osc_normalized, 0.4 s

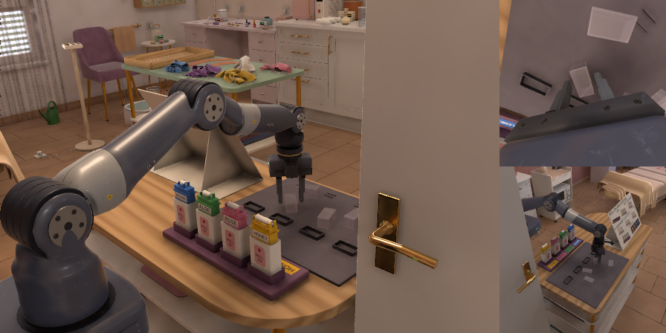R 730 22 40, 0 0 -100, 69 -72 0, 46. Base. Camera -258 -742 647, 68 63 -38, 66 -75 -5

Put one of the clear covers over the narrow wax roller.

[0.000, -0.001, -0.027, 0.000, 0.000, 0.000, 0.16, 0.000, 0.000, 0.000]
